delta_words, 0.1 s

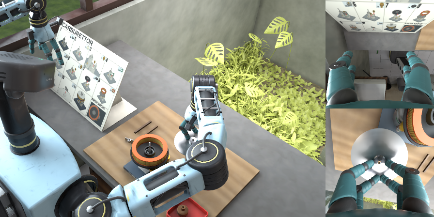R 150 902 819, 1 100 0, -89 1 47, 22, tips 19 -19 130, 19 19 131, -19 7 127, -19 -6 127. L -393 780 1077, 0 100 0, 73 0 -69, 112, tips 19 66 131, 19 -66 131, -19 -66 131, -19 66 131. Base. Camera 1054, 3 69 72, 100 -4 0

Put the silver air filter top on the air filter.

R left 56 up 38 near 10 tipaway 0 close 15t500510497i500483494m500496498r500504498 L right 0 tipaway 0 B500500500
